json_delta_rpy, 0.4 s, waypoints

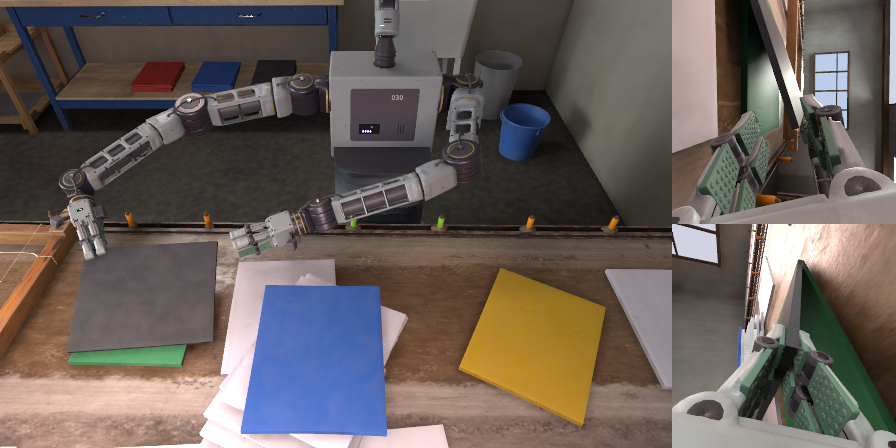R 612 -769 98, 84 47 -28, -31 -3 -95, 11. L 574 -395 95, 33 -93 -16, 28 -7 96, 45. Camera 1432 -109 1000, -72 -3 -69, -3 100 -1

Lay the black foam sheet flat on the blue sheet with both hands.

{"right": {"position": {"x": -0.2, "y": 0.3, "z": -0.7}, "rotation": {"roll": 0.1, "pitch": -0.1, "yaw": 0.0}, "grip": 0.05}, "left": {"position": {"x": -9.2, "y": -2.3, "z": 8.1}, "rotation": {"roll": -5.9, "pitch": 1.9, "yaw": 0.8}, "grip": 0.45}}
